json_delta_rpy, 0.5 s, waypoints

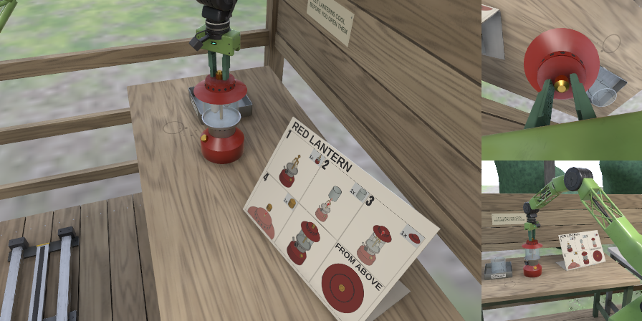R 986 87 272, 0 0 -100, -31 95 0, 30. Camera 368 -642 800, 52 54 -66, 72 -69 0

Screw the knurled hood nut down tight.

{"arm": {"rotation": {"roll": 0.0, "pitch": 0.0, "yaw": 41.5}}}
